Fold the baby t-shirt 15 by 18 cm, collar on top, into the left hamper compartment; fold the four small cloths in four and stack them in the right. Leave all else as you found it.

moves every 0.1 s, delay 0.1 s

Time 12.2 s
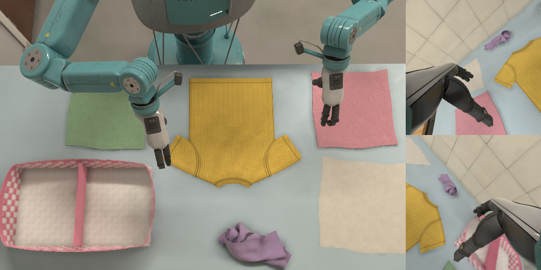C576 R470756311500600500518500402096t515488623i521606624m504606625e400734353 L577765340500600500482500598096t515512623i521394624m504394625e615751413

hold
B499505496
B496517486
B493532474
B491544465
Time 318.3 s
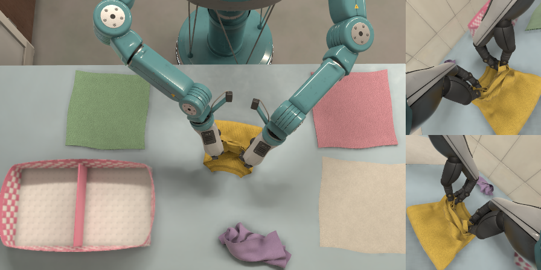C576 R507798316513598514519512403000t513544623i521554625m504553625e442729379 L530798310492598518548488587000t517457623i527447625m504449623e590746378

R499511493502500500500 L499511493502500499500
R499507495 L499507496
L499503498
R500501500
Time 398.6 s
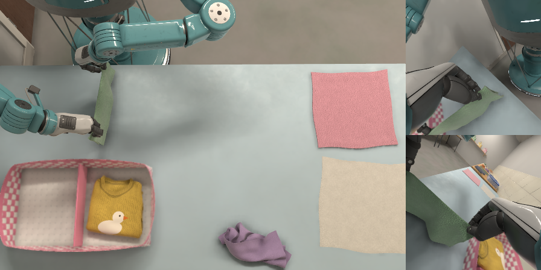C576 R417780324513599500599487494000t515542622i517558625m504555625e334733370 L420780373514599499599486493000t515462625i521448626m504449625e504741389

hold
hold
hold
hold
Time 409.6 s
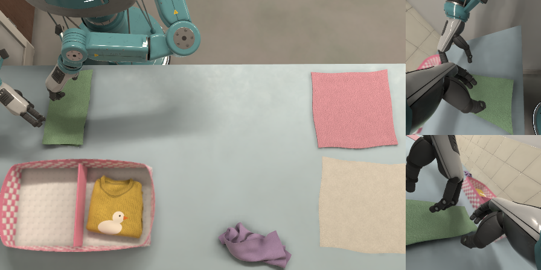C576 R371794343520598495560483422046t515516624i521577625m504577625e282745398 L393794363496599516566491574046t515484625i521423626m504423626e484755382

R506505513505517501500 L511506487497483504500
R506506513505518500500e509511496 L511507486497483504500
R507508513506517500500 L511508486496484504500
R507508513505516501500 L509508487496486503500
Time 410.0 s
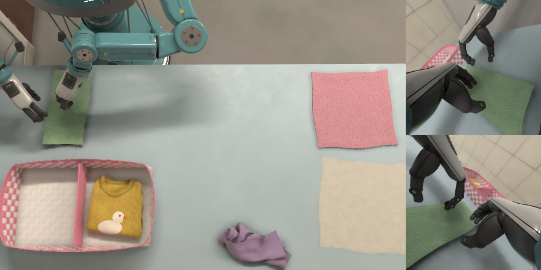C576 R373796349519598497538490408046t515516624i521577625m504577625e285750397 L398797357487599509546498589046t515484625i521423626m504423626e488759386

R506508511504514501500 L508509489497487503500
R506508509504512500500 L507509491497489503500
R506509507503509500500 L505509494497493502500
R505509505502505501500 L502508496498495501500
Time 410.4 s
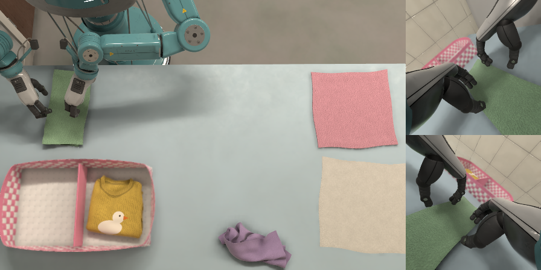C576 R376800353518598499521495402046t515516624i521577625m504577625e290755395 L401800352482598502532504595046t515484625i521423626m504423626e489763390

R504509502501502501500 L500509498
R503510500 L498510499
R503511500 L497511500
R502511500 L497511501e498502500
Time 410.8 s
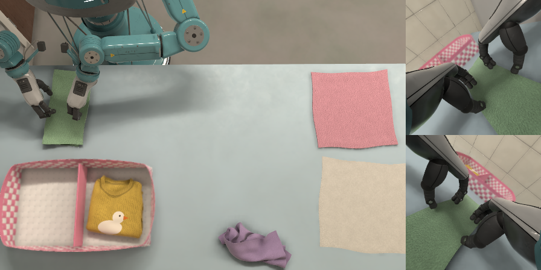C576 R377804353517598500519496402046t515516624i521577625m504577625e292757395 L400804352482598501529504595046t515484625i521423626m504423626e488765391

R502509500 L498509500
R502506500 L498506500
R501503500 L499503500
hold
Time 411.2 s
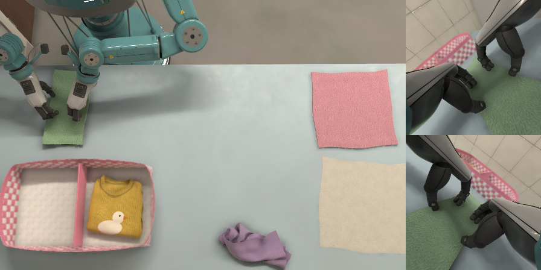C576 R378807353517598500519496402046t515516624i521577625m504577625e293759395 L399807352482598501530504595046t515484625i521423626m504423625e487766391

hold
L500501500t501499500
R500501500 L500502500
R500502500t500501500m500500501
L500502500
R501502500
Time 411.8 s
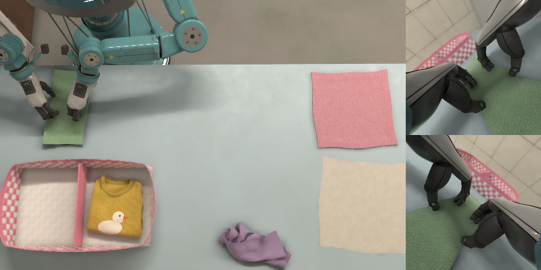C576 R378807353517598500519496402045t515517624i521577625m504577625e293760395 L399807352482598501530504595045t515483625i521423626m504423625e487766391

L500503500
R500502500
R500503500
hold
